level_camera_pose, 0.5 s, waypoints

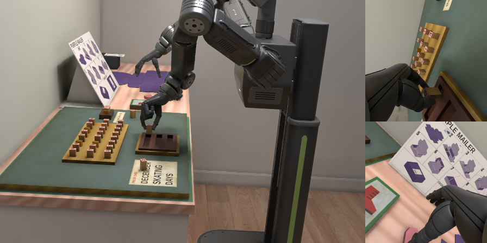R -125 425 2006, 0 100 0, -100 0 0, 81, tips 13 -10 103, 18 89 104, 3 90 105, -11 90 102, -24 88 86. L -80 478 1444, 0 85 -53, 100 0 0, 5, tips 13 -28 104, 13 -53 105, 5 -38 53, -8 -35 47, -18 -35 42. Base. Camera 1343, 2 30 95, 100 -6 0
R469606752500600500400500500081t500500500i500500500m500500500r500500500l500500500 L480619611500585447600500500005t500500500i500500500m500500500r500500500l500500500 B500500500

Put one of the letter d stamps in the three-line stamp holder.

L480622612501585447600500501000t501489496i502511496r500501501
